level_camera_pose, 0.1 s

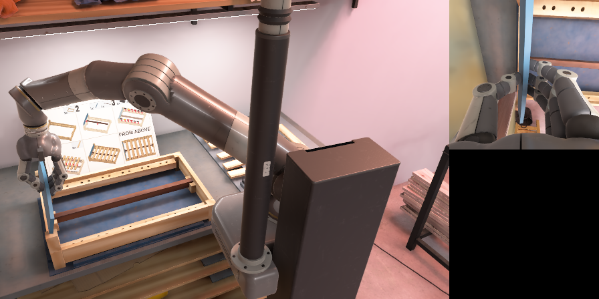R -505 735 927, -6 100 -3, 89 7 45, 5, tips 0 -16 176, 30 12 178, 0 12 178, -30 12 178. Base. Camera 919, 2 54 84, 100 -3 0
R374684482494600497589507545005t500500500i500500500m500500500r500500500 B500500500

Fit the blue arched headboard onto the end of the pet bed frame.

R373684482498600499589502545000t500517492i500492497m500491496r500492497
